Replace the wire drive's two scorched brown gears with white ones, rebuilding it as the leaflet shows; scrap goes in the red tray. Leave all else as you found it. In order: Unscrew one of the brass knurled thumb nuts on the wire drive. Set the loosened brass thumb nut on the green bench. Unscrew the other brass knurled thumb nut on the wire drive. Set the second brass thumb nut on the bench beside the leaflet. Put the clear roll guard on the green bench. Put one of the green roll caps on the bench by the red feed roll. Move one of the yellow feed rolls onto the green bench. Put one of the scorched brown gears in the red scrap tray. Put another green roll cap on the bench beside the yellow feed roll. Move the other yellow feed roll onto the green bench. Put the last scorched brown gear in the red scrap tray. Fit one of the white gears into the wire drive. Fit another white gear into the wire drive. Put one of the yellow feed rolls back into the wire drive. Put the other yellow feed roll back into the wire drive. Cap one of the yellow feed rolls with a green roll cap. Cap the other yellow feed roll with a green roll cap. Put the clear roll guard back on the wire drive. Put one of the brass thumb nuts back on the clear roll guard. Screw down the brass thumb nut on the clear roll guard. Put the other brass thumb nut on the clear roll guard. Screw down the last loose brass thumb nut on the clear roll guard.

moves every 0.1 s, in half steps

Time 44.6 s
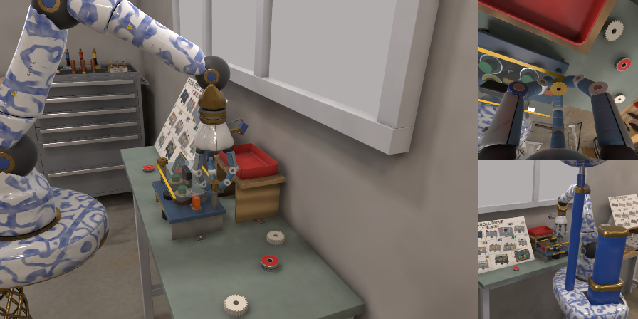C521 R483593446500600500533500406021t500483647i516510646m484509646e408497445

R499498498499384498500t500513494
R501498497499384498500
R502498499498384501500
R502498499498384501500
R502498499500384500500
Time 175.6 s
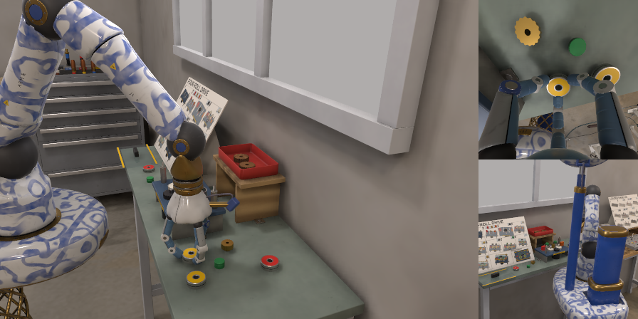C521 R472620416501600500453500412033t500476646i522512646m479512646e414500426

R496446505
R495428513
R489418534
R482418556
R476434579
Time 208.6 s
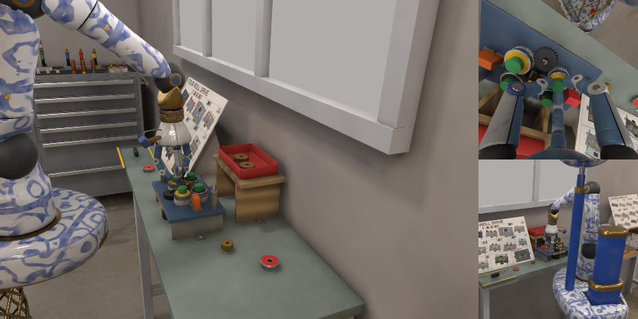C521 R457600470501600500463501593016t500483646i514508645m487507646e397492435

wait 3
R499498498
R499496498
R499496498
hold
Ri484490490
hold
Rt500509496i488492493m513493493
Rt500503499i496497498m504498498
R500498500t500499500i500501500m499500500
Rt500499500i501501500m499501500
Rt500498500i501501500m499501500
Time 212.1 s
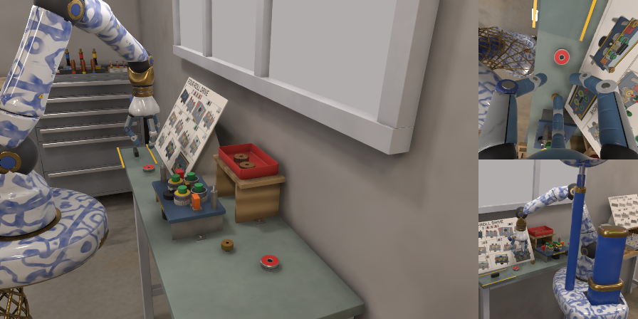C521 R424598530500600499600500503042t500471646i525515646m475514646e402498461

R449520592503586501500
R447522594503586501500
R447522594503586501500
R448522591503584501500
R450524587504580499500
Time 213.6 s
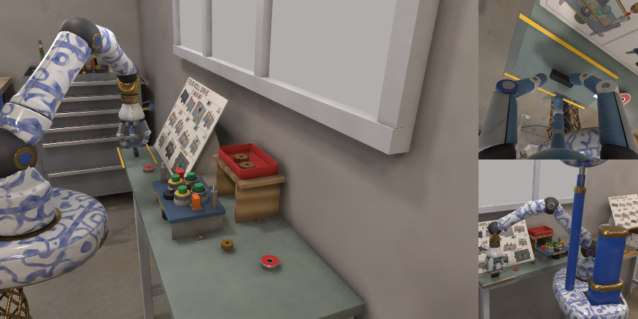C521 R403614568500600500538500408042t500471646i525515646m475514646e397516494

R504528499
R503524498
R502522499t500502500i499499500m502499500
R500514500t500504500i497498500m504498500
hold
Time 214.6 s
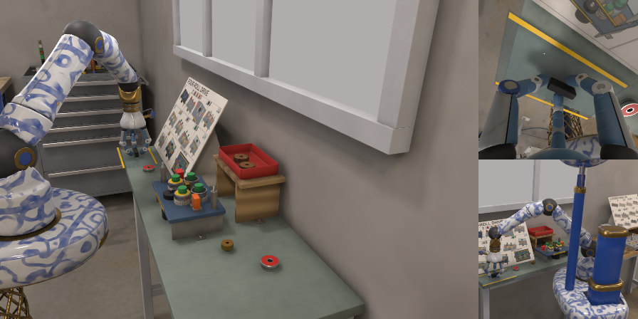C521 R404620568500600501537500407031t500473646i520511646m482511647e397518496

Rm504497500
Ri496498500m504497500
Ri496498500m504498500
Rm505498500
Ri496498500m500500499
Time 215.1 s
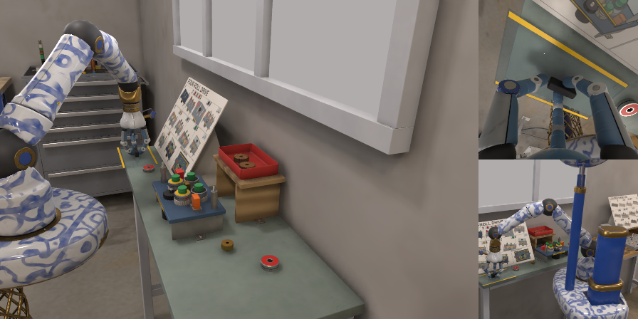C521 R404620568500600501537500407023t500473646i514508647m486507647e397518496

Rt500501500i499500500m502499499
Rt500505499i494497497m507496496
R500500500t500510496i488493492m515492492
Rt500515494i481489488m521489487
Rt500514494
hold
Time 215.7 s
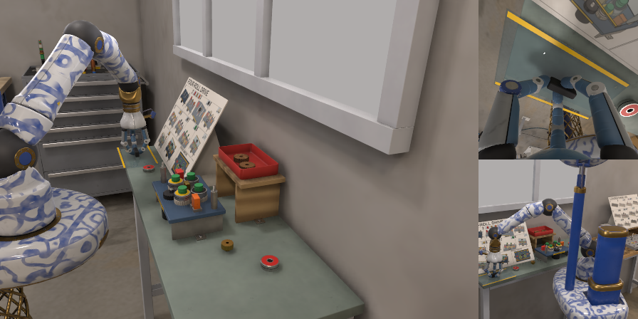C521 R404620568500600501537500407018t500477645i513506645m489506646e397518496

Ri481491489
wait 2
R500482500e507496493
R501464497
R503448493
R505434487
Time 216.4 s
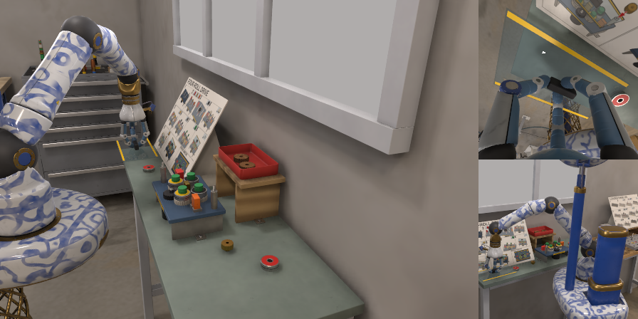C521 R404611567500600501537501407018t500477645i513506645m489506646e398515493

R520422465
R536418439
R549430419
R557448406
R560462399i481492489
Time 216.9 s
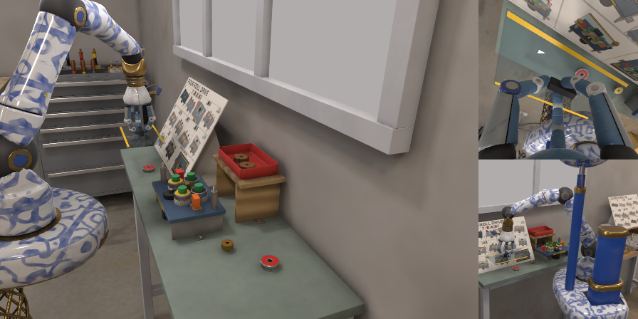C521 R416593547500600502537502407018t500477645i513506645m489506646e396501474

R562472395
R564482394
R565488393
R565490393497500499500
R564492391
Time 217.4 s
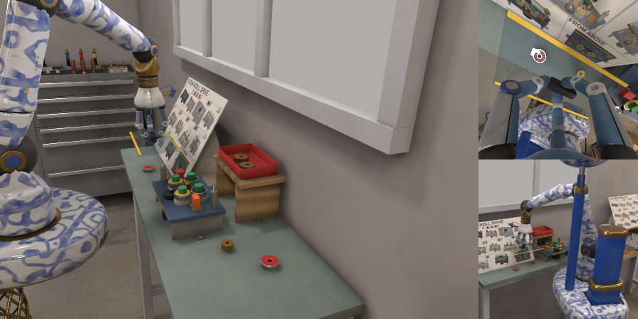C521 R433589518500600502537502407017t500477645i513507645m489506646e392493456

R564494391
R565494393
R565492393
R565492393
R564492394
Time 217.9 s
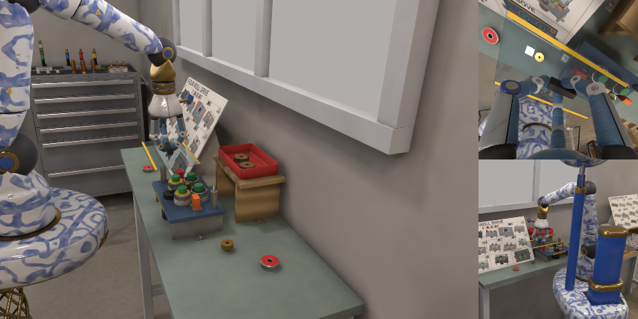C521 R450587488500600502537502407017t500477645i513507645m489506646e388491446

R565492393
R561494398497500499500
R554496408
R538506438i481493489m520491487
R520516469
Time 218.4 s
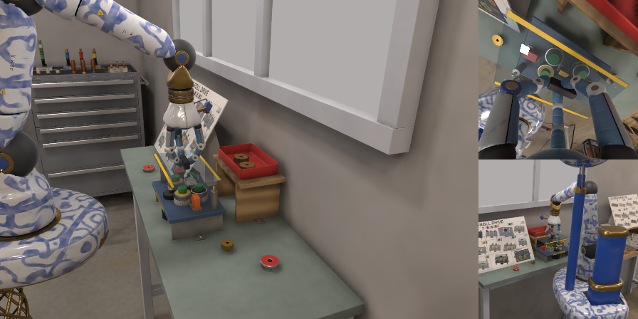C521 R464587465499600501537501407017t500477645i513507645m489506646e392491442

R507514488
R501504497
hold
hold
hold
R499502503499500498500
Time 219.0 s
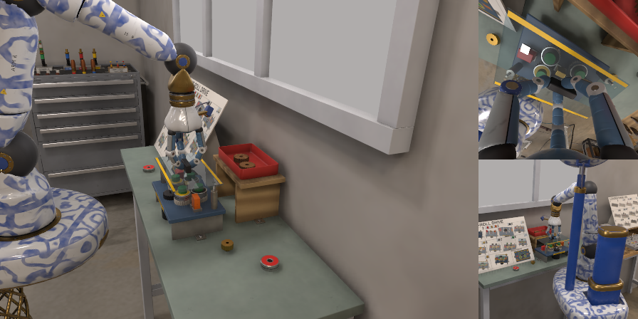C521 R464588464500600501537501407017t500477645i513507645m489506646e393491442

R501504504
R499506503
R500506500
R500508500
R500508500
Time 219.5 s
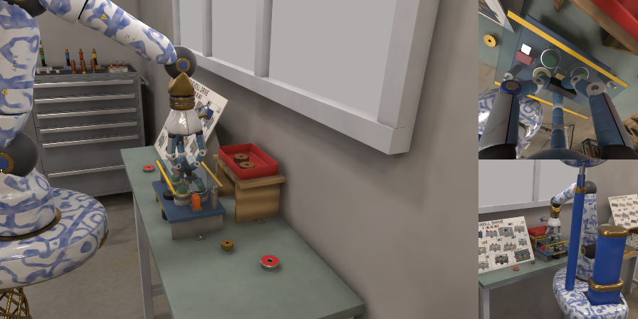C521 R464591465500600500537500407017t500477645i513507645m489506646e393491442

R500508500
R500508500
hold
Rm521491487
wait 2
R500502500
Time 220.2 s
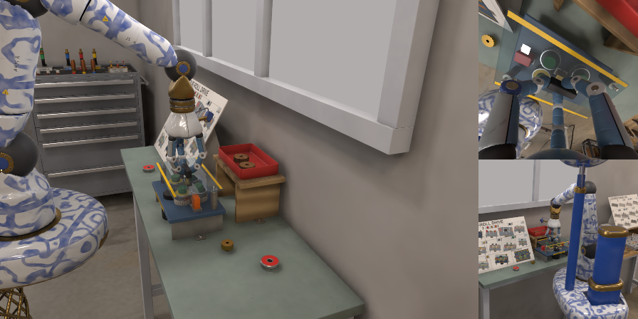C521 R464592465500600500537500407017t500477645i513507645m489506646e394492443

R500506500t500509497i485495493m516493491
Rt500503499i495498498m506498497
R500502500t500499500i501500500m499500500
Rt500499500i501500500m499500500
Rt500498500i501501500m499501500
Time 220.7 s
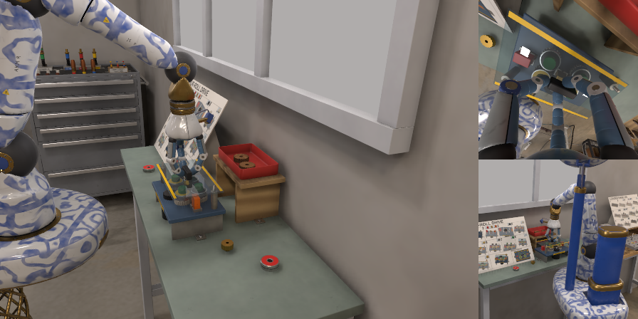C521 R464593465501600500537500407022t500475646i515508646m486507646e395492443

Rt500498500i501501500m499501500
Rt500494500i506504500m494504500
Rt500494501i510507500m488507500
Ri509505500m490506500
Rt500500501
R499498498t500502500
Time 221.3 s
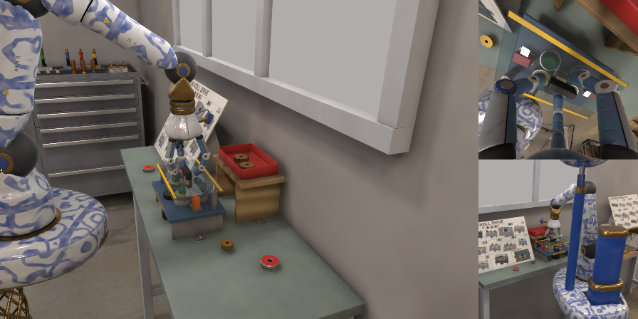C521 R464593465500600500537500407042t500469647i524514646m476513646e395492443

R499484498m499501500
R500470500500498500500t500503500i498499500m502500500
R504466495500488500500t500502499i497499499m503499499
R508470487500476500500t500507498i491495497m510494497
R519480475500454500500t500501500i499500500m502499500
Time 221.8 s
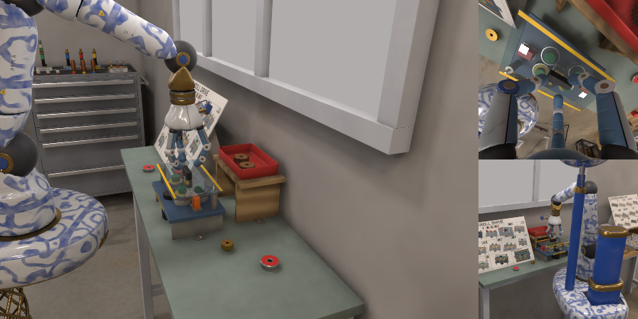C521 R465586463501600501546500411034t500474646i522512645m479512646e392491442

R526492463497432499500t500506498i493496497m507496497
R531498457497422499500t500498501i503502502m496503502
R531498457498418501500i503502502
R533496456499416498500
R533498456499416498500
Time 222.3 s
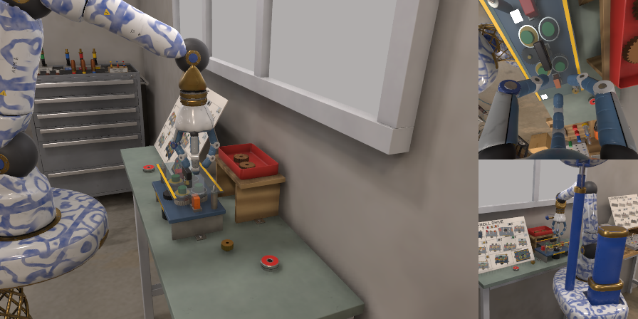C521 R473585452501600501594500465035t500474646i522513646m478513647e397492440

R532498454497416499500m499500500
R532498454497416499500
R533498456497416499500
R531500457497416499500
R531506457499416498500
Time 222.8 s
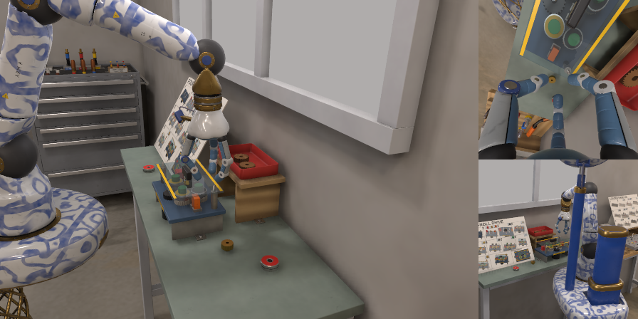C521 R482585439500600500590500544036t500474646i522513647m477513647e404495436

R531514457499416498500e531514471
R533526456497416499500
R533538456497420499500
R529558464499430498500
R520578472499446498500
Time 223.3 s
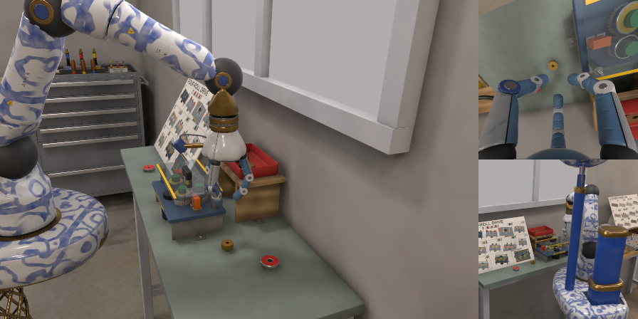C521 R490594428500600501535499594036t500474646i522513647m477513647e414500427

R513586484499468498500
R506584494500486500500
R500566500
R500544500
R500522500
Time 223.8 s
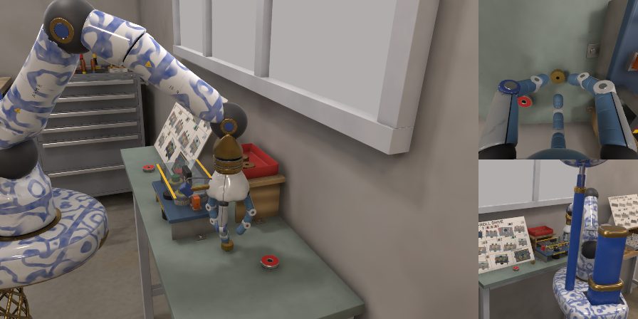C521 R492614425500600501519499598036t500474646i522513647m477513647e423506424

hold
hold
hold
R497512499
R496524498499500498500
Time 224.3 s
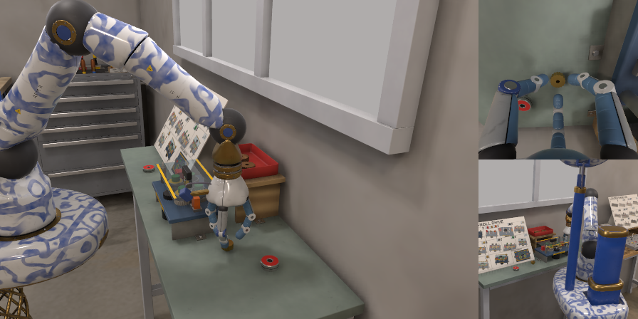C521 R492617425500600500520500598036t500474646i522513647m477513647e424507424

R498526497
R497522499t500502500i497498500m503499500
R500514500t500504500i496497500m504497500
R500506500i495497500m504497500
Rt500504500i495497500m504497500
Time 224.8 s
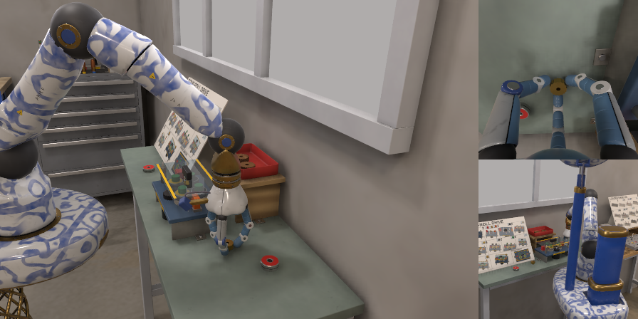C521 R491621425501600500520500598028t500477646i518510647m481511647e426508424

Rt500504500i495497500m505498500
Rt500504501i495497500m505498500
Rt500504500i499500499m500500499
Rt500502498i495497497m505497497
Rt500506496i489494494m511494494
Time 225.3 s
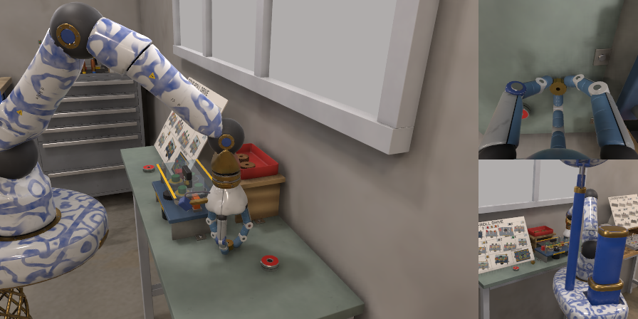C521 R491621425501600500520500598023t500480646i516509647m483510647e426508424

R500498500t500509495i485491492m516491492
R500484500t500510496
R500464500i485493493m514493493
R498438501
R498416504500496500500
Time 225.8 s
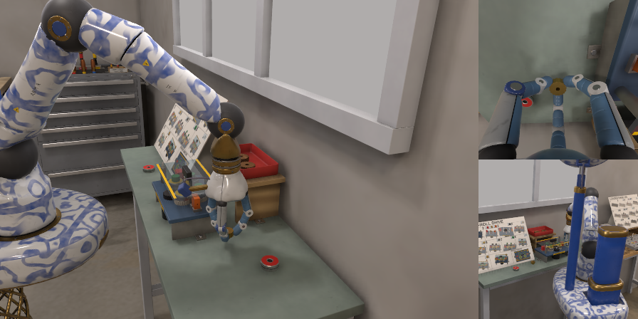C521 R491611425501600500519500598021t500481646i516508647m484509646e422505424

R493408512498476501500
R490410521498452501500
R485432532499432503500
R484456537499420503500
R485472539498414501500
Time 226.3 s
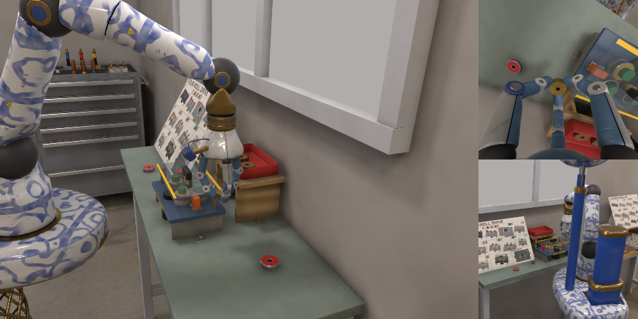C521 R488592433501600500463501593021t500481646i516508647m484509646e412499426

R483478538498414501500
R483482538498414501500
R484484537500416500500
R483484536501422502500m513492494
R485488532499430503500
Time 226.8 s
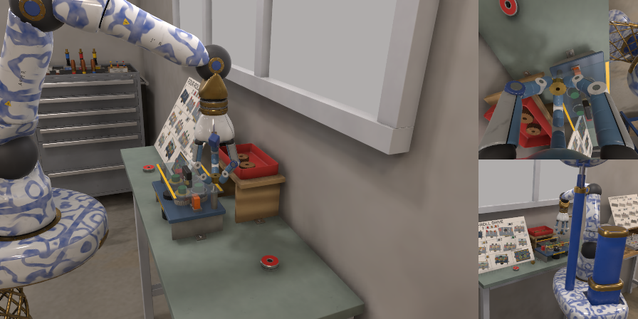C521 R484587443500600500408500539021t500481646i516508647m484509646e408497427

R491504523500452500500
R496518512500476500500
R498514504500490500500
hold
hold
